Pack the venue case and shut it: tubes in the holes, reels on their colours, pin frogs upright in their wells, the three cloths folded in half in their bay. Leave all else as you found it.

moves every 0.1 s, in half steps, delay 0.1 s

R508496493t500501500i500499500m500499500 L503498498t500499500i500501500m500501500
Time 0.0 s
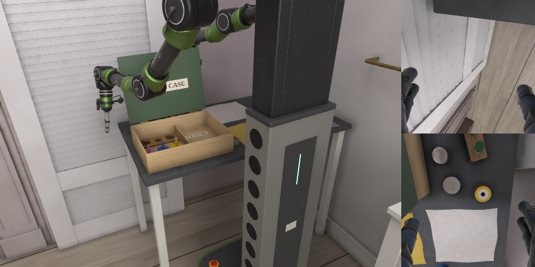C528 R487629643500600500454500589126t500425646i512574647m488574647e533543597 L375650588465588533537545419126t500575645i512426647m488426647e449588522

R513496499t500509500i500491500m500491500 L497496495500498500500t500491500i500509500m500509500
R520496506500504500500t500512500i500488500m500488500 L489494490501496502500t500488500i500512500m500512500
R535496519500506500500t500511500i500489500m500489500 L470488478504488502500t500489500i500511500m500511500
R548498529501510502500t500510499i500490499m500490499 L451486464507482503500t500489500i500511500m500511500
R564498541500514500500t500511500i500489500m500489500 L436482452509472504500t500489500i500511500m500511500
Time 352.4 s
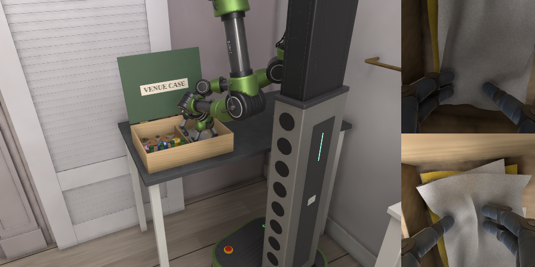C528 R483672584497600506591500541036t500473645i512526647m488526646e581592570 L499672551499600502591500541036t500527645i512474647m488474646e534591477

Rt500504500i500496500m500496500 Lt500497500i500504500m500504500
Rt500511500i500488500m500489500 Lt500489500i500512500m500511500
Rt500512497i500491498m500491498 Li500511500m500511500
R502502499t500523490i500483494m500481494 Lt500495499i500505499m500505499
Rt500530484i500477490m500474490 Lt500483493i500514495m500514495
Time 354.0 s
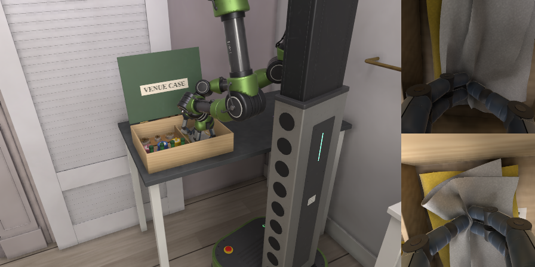C528 R483672584497600506591500541000t500493643i512509645m488509645e581592570 L499672551499600502591500541000t500508643i512492645m488493645e534591477

Lm500498501
Rm500502501 Lt500502501i500499501m500498501
Rm500501501
Rt500506497i500494498m500495498 Lt500493497i500506498m500505499
Rt500516491i500486494m500487494 Lt500482491i500514494m500513495
Rt500525485i500479490m500480490 Lt500474484i500521489m500520490
Ri500481490 Li500519490m500519490
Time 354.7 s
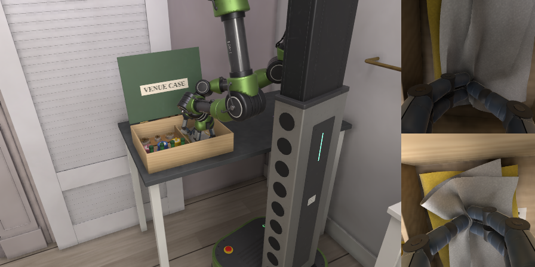C528 R483672584497600506591500541000t500493643i512507645m488508645e581592570 L499672551499600502591500541000t500506643i512495645m488494645e534591477

Lm500519490
Lt500478486
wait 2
R503496501 L503496501
R503492501 L503492501
R504486500 L505486501
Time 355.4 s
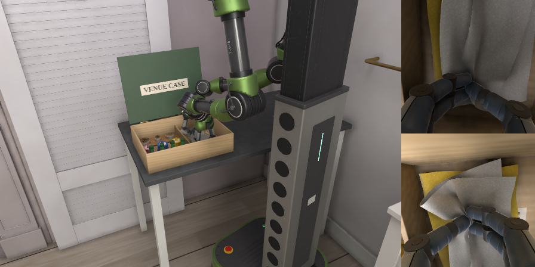C528 R483672584497600506591500541000t500494642i512506645m488507644e582592570 L499672551499600502591500541000t500505642i512496644m488495644e534591477

R505478501 L505480501
R508472502 L508474502
R508468502 L508468502
R509468504 L508468502
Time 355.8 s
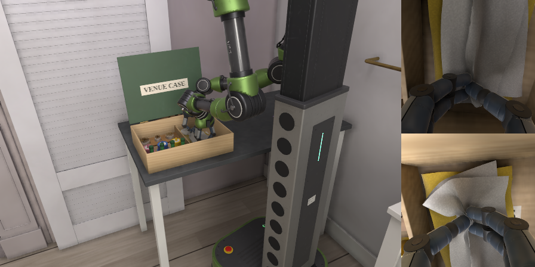C528 R484669585497600506591500541000t500494642i512506645m488507644e583592569 L499669552499600502591500541000t500505642i512496644m488495644e534591476

R509466504 L509466504
R509466504 L511468503
R511466503499500498500 L514468503
R512470504 L513470502
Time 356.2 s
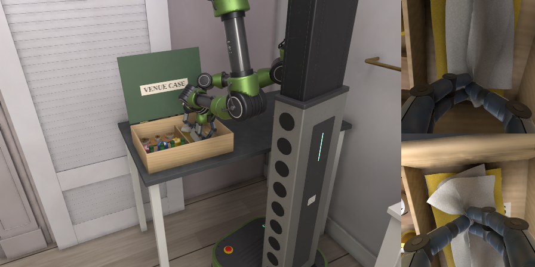C528 R485663585497600506591500541000t500494642i512506645m488507644e586593569 L501663552499600502591500541000t500505642i512496644m488495644e534591475

R512472504 L511472503
R509476504497500499500 L509476504
R508480502 L509480504
R505484501 L508486502
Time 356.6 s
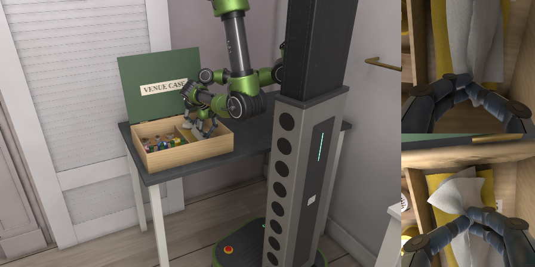C528 R487658586498600506591500541000t500494642i512506645m488507644e587593569 L502659553499600502591500541000t500505642i512496644m488495644e534590473

R505490501 L504490500
hold
hold
hold
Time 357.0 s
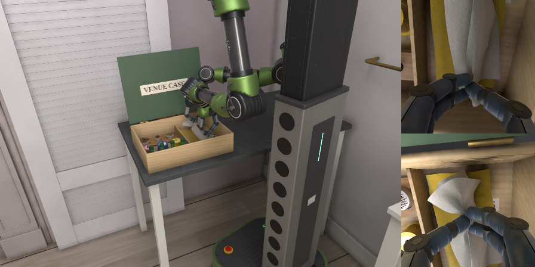C528 R487656586498600505591500541000t500494642i512506645m488507644e588593569 L503657553499600502591500541000t500505642i512496644m488495644e534590473

hold
R503496501 L504498500
R504492500 L505496501
R507486503 L510492505
R510482505503500501500 L513490506503500501500
R514478508504500502500 L518488510
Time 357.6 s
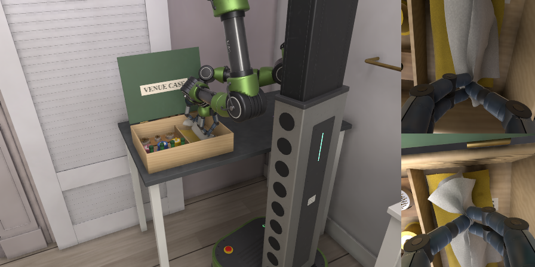C528 R488656587498600505591500541000t500494642i512506645m488507644e588593569 L504656554499600502591500541000t500505642i512496644m488495644e534590472

R517474509504500502500 L519488512503500501500
R518474510504500502500 L522488513503500501500
R520478514505500501500 L521490515504500502500
R524484516507500503500 L521494515505500501500
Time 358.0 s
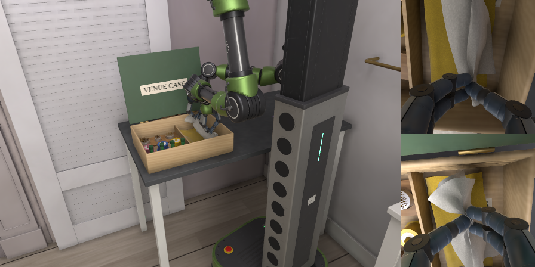C528 R490652588497600507591500541000t500494642i512506645m488507644e591594568 L506654556498600504591500541000t500505642i512496644m488495644e532590471

R526492517508500502500 L521498515
R529496517508500502500 L523500514504500500500
R529498517507500500500 L523502514504500500500
R529498517507502500500 L521502515506500499500
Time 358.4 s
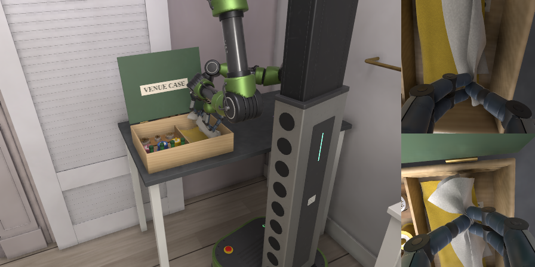C528 R494650591496599511591500541000t500494642i512506644m488507644e595594567 L510654559498600506591500541000t500505642i512496644m488495644e530590470

R526498517509502499500 L518506515507500496500
R520504514511502498500 L512510512507502496500
R512510512511500498500 L505516509508502498500
R505514509508500498500 L500516504
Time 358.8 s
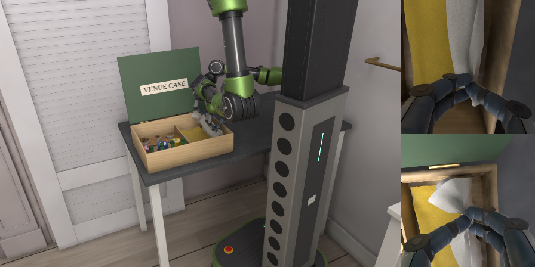C528 R498650594496599516591497540000t500494642i512506644m488507644e599595566 L513655561499600509591497541000t500505642i512496644m488495644e529590470

R503516505 L498514501
R501512502 L500510500502500499500
R500508500 L500506500
hold
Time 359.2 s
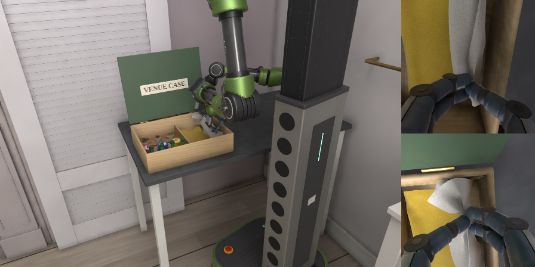C528 R499652596497598519591495540000t500494642i512506644m488507644e599595566 L512657562500599512591495540000t500505642i512496644m488495644e530590470

hold
hold
R501494497 L501494497
R497486495497500499500 L500486496498500501500
R493472492493500500500 L498472492497500502500
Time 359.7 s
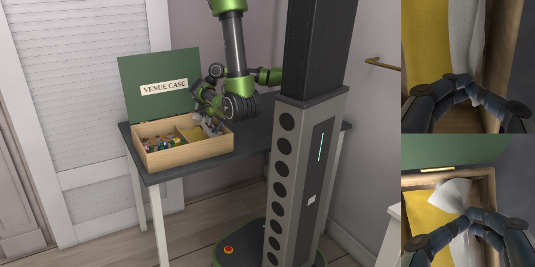C528 R499653596497598519591495540000t500494642i512506644m488507644e599595566 L512657562500599512591495540000t500505642i512496644m488495644e530590470

R491460489486500499500 L497458490494500501500
R491446489483500499500 L497444490492500502500
R493438488481500500500 L499434491490500503500
R497432490485500498500 L500428493490500503500
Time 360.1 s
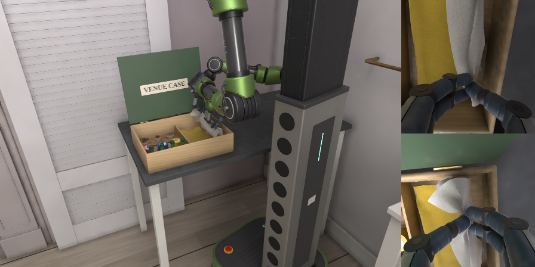C528 R497646594498599511591498541000t500494642i512506644m488507644e597595567 L511650561499600509591497540000t500505642i512496644m488495644e530590470

R502430492487500498500 L502428492491500501500
R507430496491500496500 L505428492493500500500
R512432497491500496500 L509428495495500499500
R519432500 L515428498495500499500
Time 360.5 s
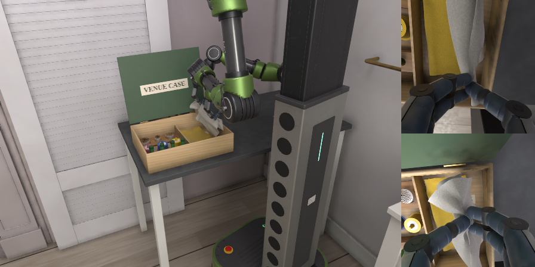C528 R497634593499600504591500541000t500494642i512506644m488507644e594594568 L512638560498600504591500540000t500505642i512496644m488495644e529590471

R525434503493500497500 L519430500
R533440508 L527434502495500499500
R543450514 L534438505
R554464519 L545448513
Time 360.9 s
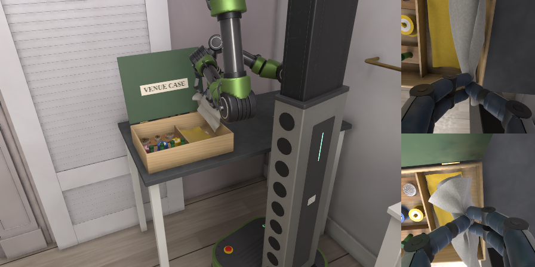C528 R501623593500600500591500541000t500494642i512506644m488507644e593594569 L515626560499600502591500541000t500505642i512496644m488495644e527591472

R560474522 L555462518499500498500
R564484525 L563476523
R565488526 L568482527
R566494528 L568488527
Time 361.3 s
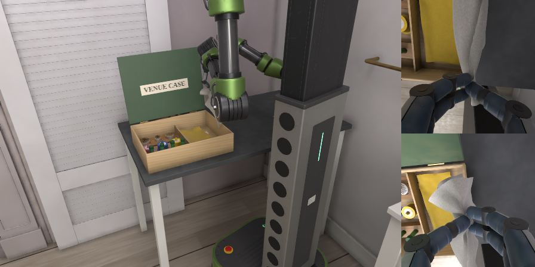C528 R511619597500600500591500541000t500494642i512506644m488507644e598595568 L524620563499600501591500541000t500505642i512496644m488495644e522592475

R565500526 L568494527
R563512523 L567504525
R560522522 L566514524
R556532520 L562526521
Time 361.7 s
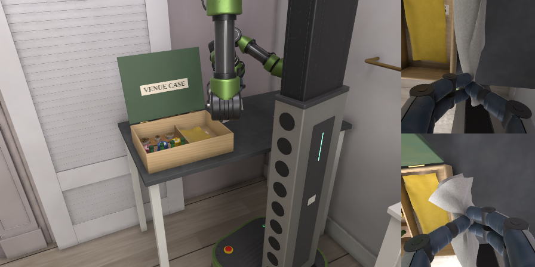C528 R522620602500600500591500541000t500494642i512506644m488507644e605595565 L535619568499600500591500541000t500505642i512496644m488495644e518593479

R555538521 L559534520
R549544519 L554542519
R546548519 L550546521
R542550519 L546550522
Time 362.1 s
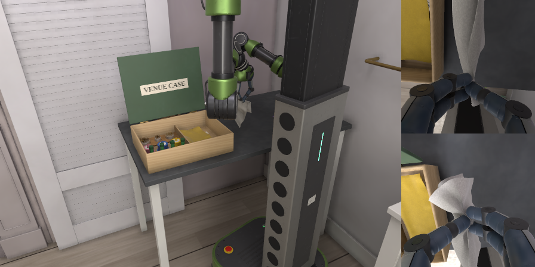C528 R531626606500600500591500541000t500494642i512506644m488507644e610595560 L545625572499600500591500541000t500505642i512496644m488495644e515594483

R542552519 L543552521
R542552519 L542554519
R542552519 L542554519
R542552519 L542554519
